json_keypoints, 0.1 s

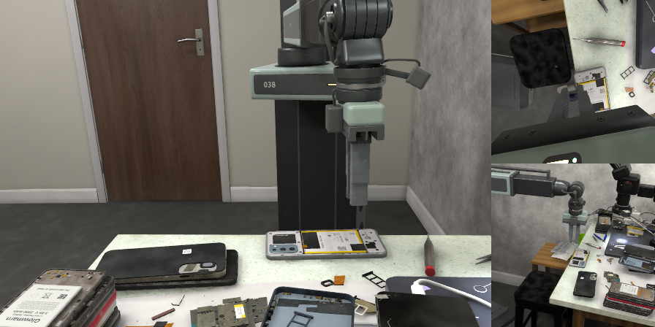R 669 282 64, 0 1 -100, 93 38 1, 18. Camera 1273 392 303, -86 -42 -29, -42 91 -5
{"arm": {"points": [668.4, 281.2, 183.6, 651.2, 274.9, 63.5, 686.4, 289.3, 63.8]}}

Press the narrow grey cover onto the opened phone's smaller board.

{"arm": {"points": [669.2, 282.3, 182.4, 632.8, 267.5, 62.5, 705.1, 297.0, 62.4]}}
